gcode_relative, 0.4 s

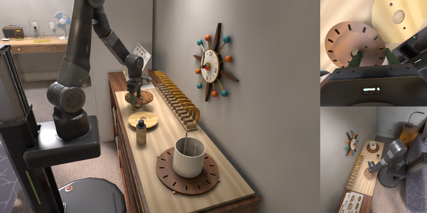R 395 163 109, -1 1 -100, -61 -79 0, 69. Base. Camera 196 -855 655, 28 82 -49, 95 -31 4

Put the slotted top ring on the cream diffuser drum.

G91 G1 X15.6 Y-101.4 Z32.5 A0.0 B0.0 C0.0 S59.0
